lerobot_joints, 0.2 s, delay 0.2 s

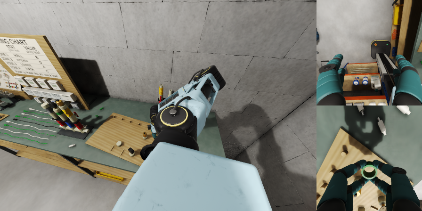R joints 77 114 -126 121 -114 47 72, 194 -462 69, 0 0 -100, -55 83 0, 11, tips 20 -13 130, 19 15 131, -19 6 128, -19 -5 128. L joints 132 78 -95 135 -57 109 -28, 291 260 446, 0 0 -100, 0 -100 0, 112, tips 19 66 131, 19 -66 131, -19 -66 131, -19 66 131. Torso joints 832. Base. Head -74 43. Camera 73 -80 718, 20 -71 -68, -96 -27 0
{"right_j1.pos": 77.0, "right_j2.pos": 114.0, "right_j3.pos": -126.0, "right_j4.pos": 121.5, "right_j5.pos": -114.5, "right_j6.pos": 47.1, "right_j7.pos": 71.7, "right_grip.pos": 10, "right_thumb_x.pos": 19.8, "right_thumb_y.pos": -13.0, "right_thumb_z.pos": 130.1, "right_index_x.pos": 18.6, "right_index_y.pos": 14.5, "right_index_z.pos": 130.7, "right_middle_x.pos": -18.6, "right_middle_y.pos": 6.5, "right_middle_z.pos": 128.2, "right_ring_x.pos": -18.6, "right_ring_y.pos": -5.0, "right_ring_z.pos": 128.2, "left_j1.pos": 131.8, "left_j2.pos": 77.8, "left_j3.pos": -95.0, "left_j4.pos": 134.5, "left_j5.pos": -57.4, "left_j6.pos": 108.6, "left_j7.pos": -28.2, "left_grip.pos": 100, "left_thumb_x.pos": 18.6, "left_thumb_y.pos": 66.1, "left_thumb_z.pos": 131.0, "left_index_x.pos": 18.6, "left_index_y.pos": -66.1, "left_index_z.pos": 131.0, "left_middle_x.pos": -18.6, "left_middle_y.pos": -66.1, "left_middle_z.pos": 131.0, "left_ring_x.pos": -18.6, "left_ring_y.pos": 66.1, "left_ring_z.pos": 131.0, "t1.pos": 831.9, "forward.pos": 0.0, "left.pos": 0.0, "turn_left.pos": 0.0, "pan.pos": -74.5, "tilt.pos": 42.8}

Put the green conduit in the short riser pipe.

{"right_j1.pos": 76.9, "right_j2.pos": 114.5, "right_j3.pos": -125.2, "right_j4.pos": 121.9, "right_j5.pos": -114.0, "right_j6.pos": 47.8, "right_j7.pos": 71.2, "right_grip.pos": 0, "right_thumb_x.pos": 18.6, "right_thumb_y.pos": -4.6, "right_thumb_z.pos": 126.4, "right_index_x.pos": 18.6, "right_index_y.pos": -1.4, "right_index_z.pos": 123.7, "right_middle_x.pos": -18.6, "right_middle_y.pos": 3.0, "right_middle_z.pos": 126.9, "right_ring_x.pos": -18.6, "right_ring_y.pos": -1.0, "right_ring_z.pos": 127.1, "left_j1.pos": 131.8, "left_j2.pos": 77.9, "left_j3.pos": -95.0, "left_j4.pos": 134.5, "left_j5.pos": -57.4, "left_j6.pos": 108.6, "left_j7.pos": -28.2, "left_grip.pos": 100, "left_thumb_x.pos": 18.6, "left_thumb_y.pos": 66.1, "left_thumb_z.pos": 131.0, "left_index_x.pos": 18.6, "left_index_y.pos": -66.1, "left_index_z.pos": 131.0, "left_middle_x.pos": -18.6, "left_middle_y.pos": -66.1, "left_middle_z.pos": 131.0, "left_ring_x.pos": -18.6, "left_ring_y.pos": 66.1, "left_ring_z.pos": 131.0, "t1.pos": 831.8, "forward.pos": 0.1, "left.pos": 0.0, "turn_left.pos": 0.0, "pan.pos": -74.3, "tilt.pos": 42.8}
